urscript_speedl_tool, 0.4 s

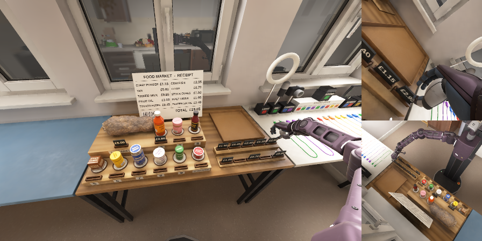R 529 499 457, 20 98 9, -12 -7 99, 21, tips 13 22 104, 20 56 105, 5 56 105, -8 34 56, -18 33 50. Base. Head -8 40. Camera 610, 0 65 76, 100 0 0

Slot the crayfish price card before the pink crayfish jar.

speedl(in_tool([0.012, -0.006, 0.058, 0.00, 0.00, 0.00]), a=5)
rq_move(217)
set_thumb([0.000, 0.012, 0.000])
set_index([0.000, -0.015, 0.000])
set_middle([0.000, -0.013, 0.000])
set_ring([0.000, 0.000, 0.000])
set_little([0.000, 0.000, 0.000])
set_base([0.000, 0.000, 0.000])
set_head([0.00, 0.00])
